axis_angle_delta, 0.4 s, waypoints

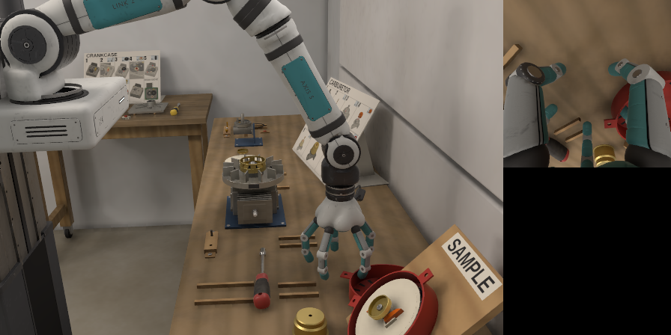R 627 -21 871, 0 0 -100, -2 -100 0, 111, tips 0 -63 147, 60 -19 147, 38 53 146, -37 51 147, -60 -20 147. Base. Camera 440 -1007 1446, 1 94 -34, 100 -2 -4

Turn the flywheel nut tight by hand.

position: -1.9 5.1 0.0; rotation: 0.67 0.75 0.01 0.1; gripper: 10.8; thumb: 0.0 -0.1 0.0; index: 0.0 0.0 0.0; middle: -0.2 -0.3 0.1; ring: 0.0 0.0 0.0; little: 0.0 0.0 0.0
